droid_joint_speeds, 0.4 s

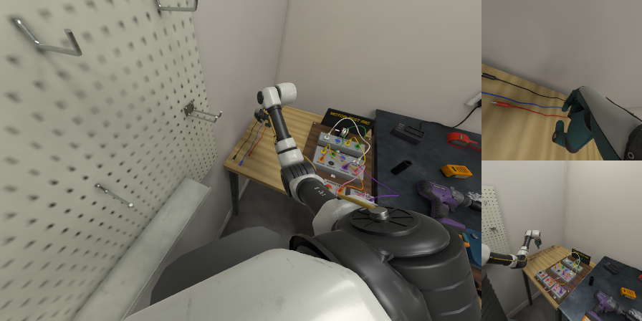R joints 37 19 79 21 -86 -26, 587 -367 130, -5 -19 -98, 94 33 -12, 10, tips 18 29 106, 18 65 108, 6 43 75, -10 40 66, -21 39 59. Torso joints 422. Base. Head -22 53. Camera 63 -31 666, 55 -22 -81, -37 -93 0

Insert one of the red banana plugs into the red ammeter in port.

[-0.03, 0.07, -0.25, 0.71, -0.05, -0.19, 0.90, 0.000, 0.000, 0.000, 0.000, 0.000, 0.000, 0.000, 0.000, 0.000, 0.000, 0.000, 0.000, 0.000, 0.000, 0.000, 0.000, 0.000, 0.000, 0.000, 0.00, 0.00]
